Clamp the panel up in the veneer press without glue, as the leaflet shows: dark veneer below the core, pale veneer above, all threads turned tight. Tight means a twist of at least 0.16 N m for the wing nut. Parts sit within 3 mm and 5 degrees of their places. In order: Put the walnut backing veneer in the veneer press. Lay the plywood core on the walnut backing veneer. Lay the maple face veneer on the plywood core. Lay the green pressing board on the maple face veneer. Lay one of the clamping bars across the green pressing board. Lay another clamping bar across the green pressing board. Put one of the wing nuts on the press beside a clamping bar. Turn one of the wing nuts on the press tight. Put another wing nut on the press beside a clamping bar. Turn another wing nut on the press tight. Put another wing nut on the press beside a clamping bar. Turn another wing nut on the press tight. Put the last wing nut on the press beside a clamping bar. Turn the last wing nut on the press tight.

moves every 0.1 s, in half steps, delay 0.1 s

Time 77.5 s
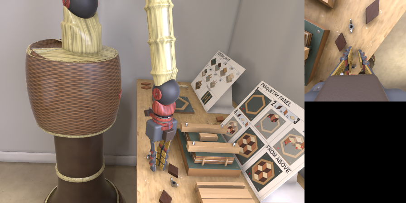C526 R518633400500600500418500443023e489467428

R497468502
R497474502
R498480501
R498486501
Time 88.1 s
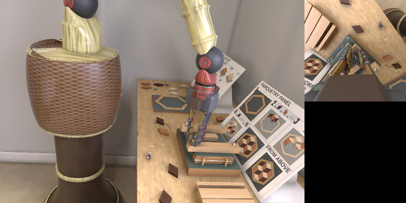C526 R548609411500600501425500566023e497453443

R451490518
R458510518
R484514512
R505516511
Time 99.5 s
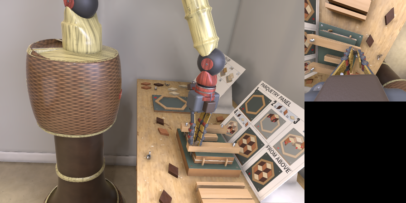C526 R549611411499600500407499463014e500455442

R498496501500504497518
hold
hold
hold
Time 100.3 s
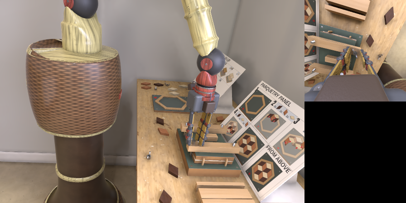C526 R549611411500600500406500465032e499454442

R488458504500506500500
R462464505500516500500
R434488508500526500500
R418514510500532500500
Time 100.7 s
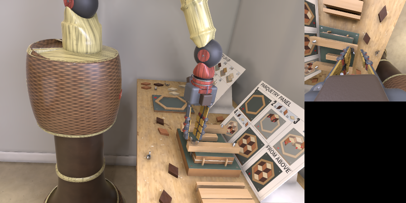C526 R544605412500600500404500473032e495449444

R415528509500536500500
R414538510500538500500
R415540509500536500500
R420536508500534500500
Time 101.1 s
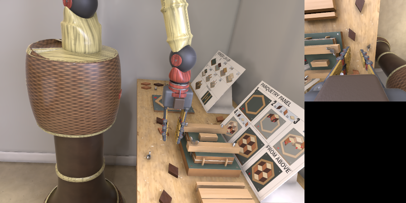C526 R526612413500600500400500499032e489448442

R430534509500530500500
R446534507500522500500
R462536505500514500500
R478530504498508501500
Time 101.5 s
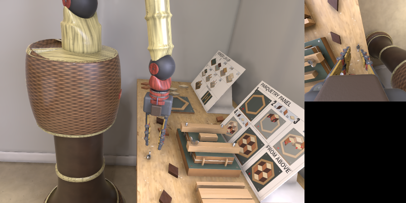C526 R513620414501600500402501519032e486452438

R491522504
R497512502500502500500
R497506502
R498500501500500500500
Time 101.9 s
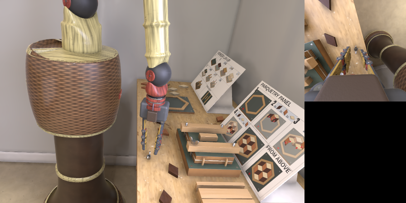C526 R511625415500600500402500522032e488456436

R498498501
hold
hold
R497510502
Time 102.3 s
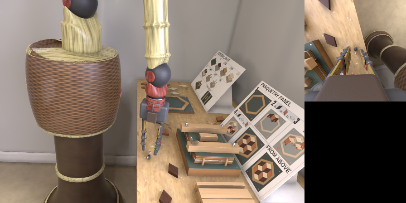C526 R511626415500600500402500521032e488456435

R495524504500502500500
R494532505
R495530504
R497524502
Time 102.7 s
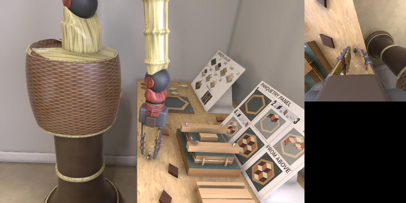C526 R511631415500600500403499522032e490460434

R497516502
hold
R498500501
hold
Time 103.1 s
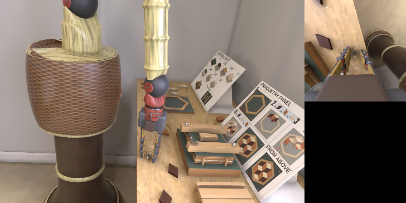C526 R511635415500600500402500522032e491464432

R498496501499500498468
hold
R498496501500500500500
hold
hold
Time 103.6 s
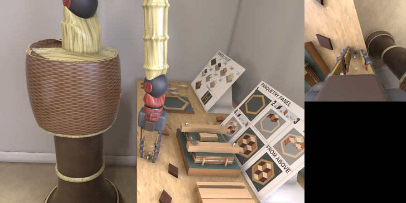C526 R511635415500600500402500522032e491464432

hold
hold
hold
hold
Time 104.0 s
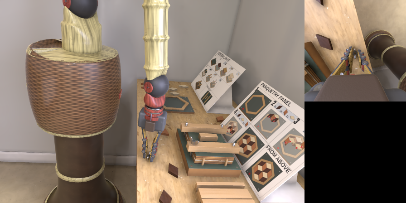C526 R511635415500600500402500522014e491464432

hold
hold
hold
R501466504
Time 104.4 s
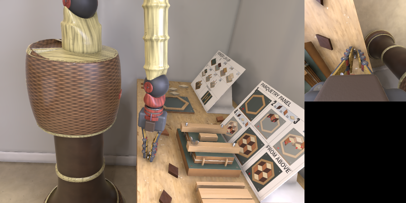C526 R511635415500600500402500522013e491464432

R509434509
R524418520
R539422534501498502500
R560432543501496502500
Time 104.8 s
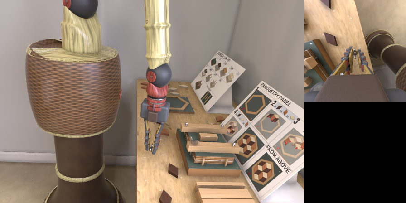C526 R513624417500600500403500522013e488455437

R576442551
R581448555502496499500
R580450556
R571454550502498499500
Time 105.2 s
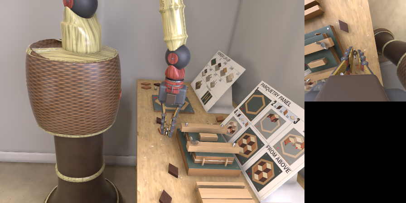C526 R528612426499600499402500520013e491447449

R560460546502498499500
R552468539502498499500
R543478533
R530492521
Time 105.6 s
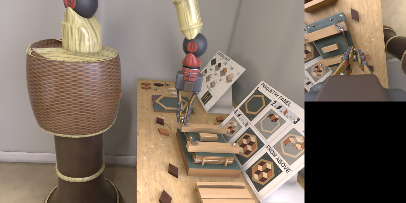C526 R542604436500600499402500518013e494443457

R514504512502498499500
R504508505
R501504502
R500500500500500500500
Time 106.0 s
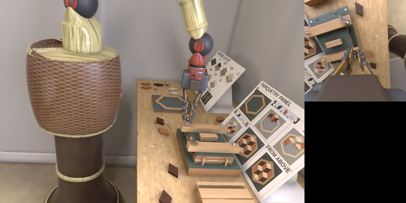C526 R546604439500600500401500517013e496444458

R498498501
hold
hold
hold
hold
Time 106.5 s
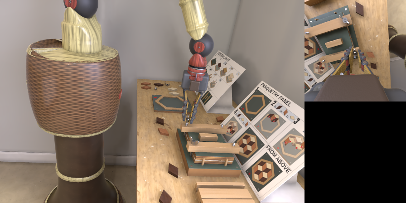C526 R546605439500600500401500517013e497445458

hold
R500500507
R499502513
R499504516
R501502514
R500502510501500502500
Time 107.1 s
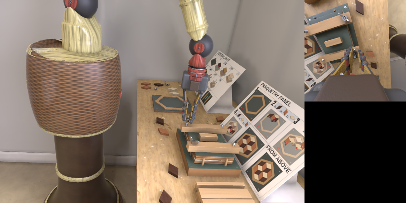C526 R547606440500600500402500517013e497445459

R499504506
R498504504
R498504501
R498502501
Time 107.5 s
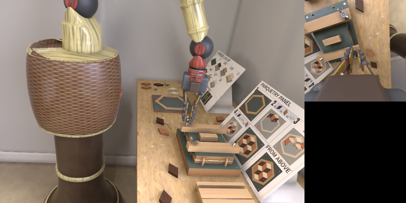C526 R547607442499600500402499517013e499447460

R498502501
R498502501
R496504501
R497508500
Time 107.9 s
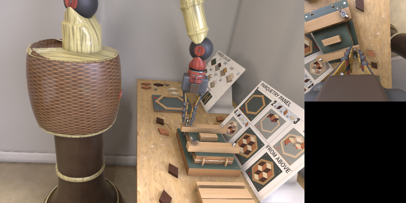C526 R547608442499600500402499517013e499447459

R498508501502508499500
R498504501502544499500
R497502502499584498500
R497502502500606500500
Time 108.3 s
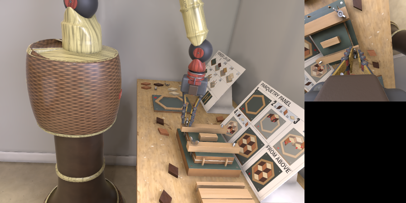C526 R547610442499600501405499530013e500448459

R496502501502610499500
R496502501502610499500
R494502502500604500500
R494502502500568500500
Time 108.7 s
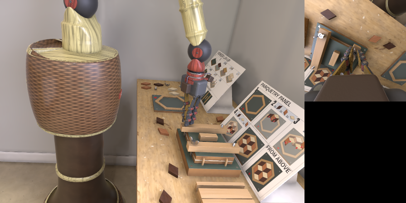C526 R547610442500600501453499588013e500448459

hold
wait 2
R496502501500500500510
hold
hold
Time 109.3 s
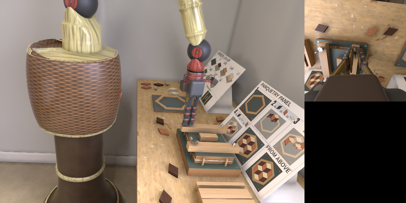C526 R547610442501600501481500598013e500448459

hold
hold
hold
hold
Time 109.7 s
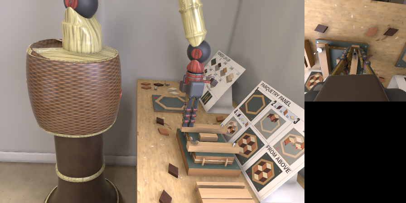C526 R546611442501600501481499598023e500448459

hold
R498482501
R501458502498500501500
R494454512498500501477
R477476534
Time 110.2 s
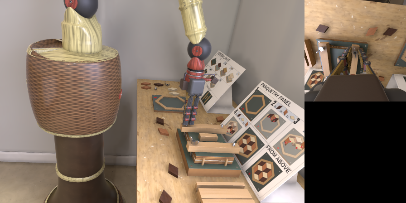C526 R547607442500600500481500598023e498446460

R469502542
R485514531
R504516512
R516512498
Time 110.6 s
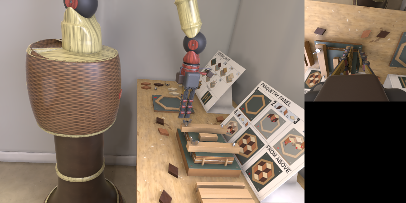C526 R543606449500600499481501598016e496443464

R534506495
R557500501
R559496492
R535496467
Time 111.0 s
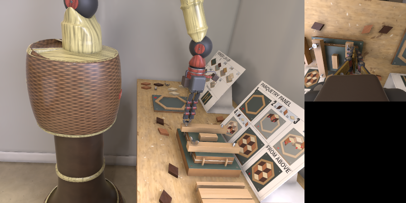C526 R550608449500600500481500598000e501447464

R503496446
R478496439
R455496448
R441498469
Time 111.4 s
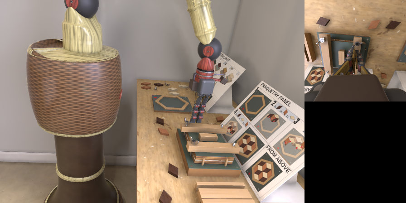C526 R554608440500600500481500598000e502449458

R438498496
R438498523
R450500543
R468500558
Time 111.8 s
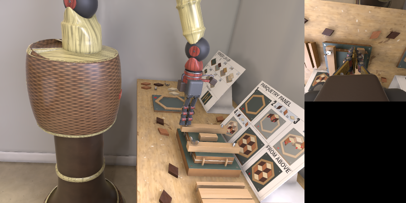C526 R542608437501600500481500598000e496445457

R504498554
R542498541
R572496525
R582496515
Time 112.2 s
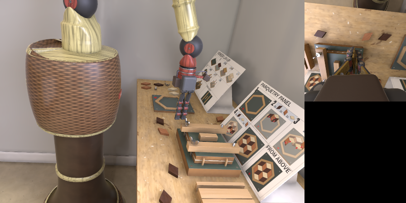C526 R541608447500600499481501598000e498445462

R567496494
R536498464
R505496442
R477496438
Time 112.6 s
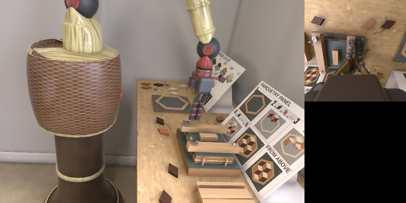C526 R555609446499600500481500598000e503449462

R457496450
R441498469
R438498496
R436498521
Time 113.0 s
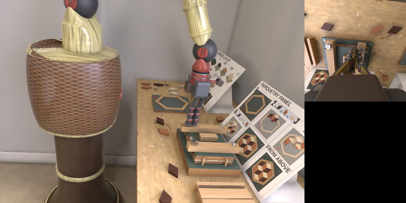C526 R548608436501600500481500598000e499448456

R450498543
R468500558
R502498555
R542498541
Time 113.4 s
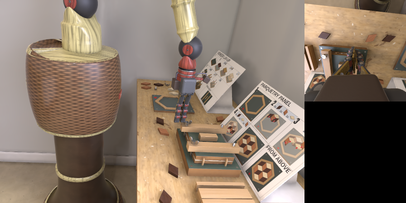C526 R538608443501600500481501598000e495444459

R572498525
R584498514
R569496493
R536496464
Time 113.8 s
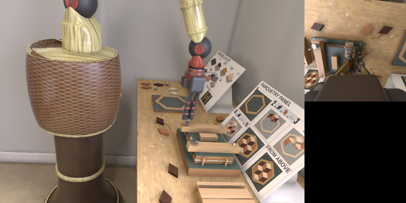C526 R550609449499600499481500598000e502448464

R504494443
R478494439
R457496450
R439500470
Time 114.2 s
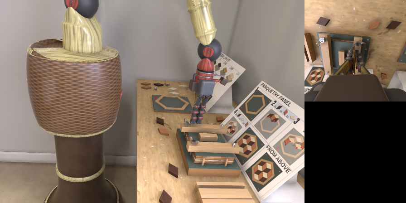C526 R554608440500600500481500598000e502449458

R438498496
R438498523
R452498542
R468500558
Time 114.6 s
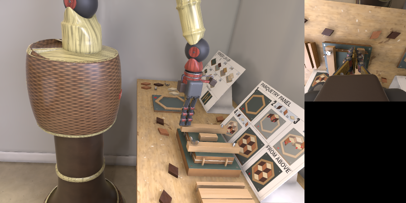C526 R542609437501600500481500598000e497446456

R502498555
R540498542
R572498525
R584498514
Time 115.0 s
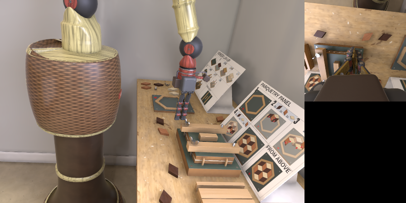C526 R541609447500600499481501598000e498445462

R569496493
R536496464
R504494443
R477494438
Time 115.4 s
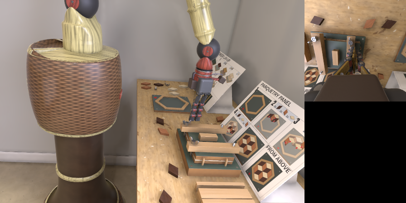C526 R555609446499600500481500598000e504449462

R457496450
R442500470
R438498496
R436498521
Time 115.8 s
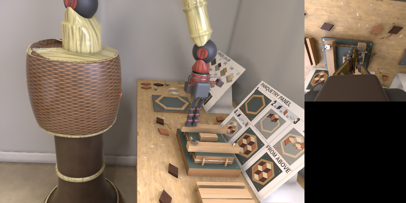C526 R548609436501600501481500598000e500448456

R451498538
R470500544
R489490533
R494476516
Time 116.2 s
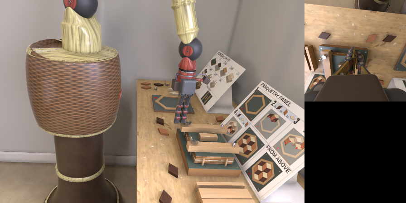C526 R538609441501600500481500598000e496445458

R501472504500480500532
R512482499500442500500
R518494497501414502500
R518498497500406503500
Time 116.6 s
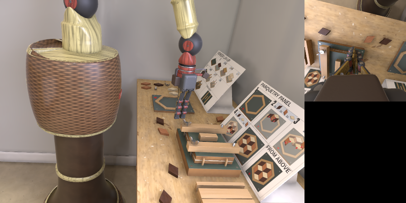C526 R539605443500600500463501593000e494442460

R516498498498404501500
R513496501500404500500
R512494499500404500500
R510494497500404500500
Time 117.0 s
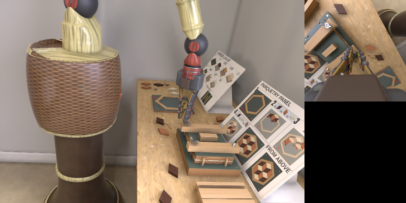C526 R543606443500600500412500547020e497443460

R512496499499404498500
R512496499499406498500
R510496500498418501500
R507496500498440501500
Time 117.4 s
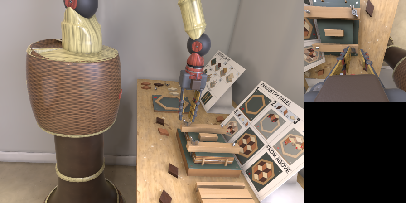C526 R546605442500600500402500479032e497444460

R504498499500464500500
hold
hold
R496496501500500500500
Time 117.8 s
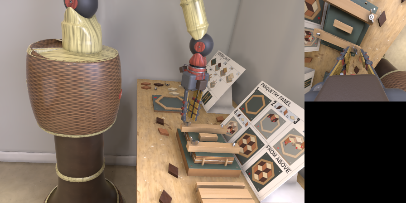C526 R547605442500600500413500450032e498444460

hold
hold
hold
R498512501500494500500
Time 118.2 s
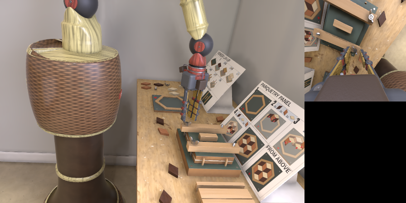C526 R547605442500600500413500450032e498444460

R497526500500488500500
R496528501500490500500
R497518500499492498500
R497508500
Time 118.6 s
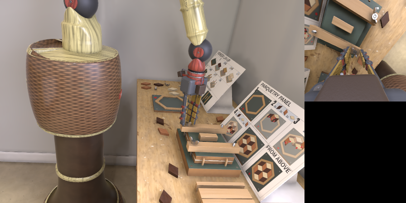C526 R547610442500600500417500445032e501448459

hold
hold
R498496501500500500468
hold
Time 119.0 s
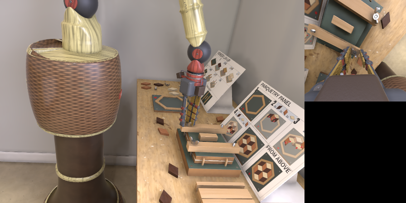C526 R546611442500600500417500444032e501448459

hold
hold
hold
hold
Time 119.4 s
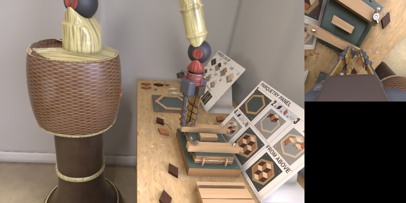C526 R547611442500600500418500443027e501448459

hold
hold
hold
hold
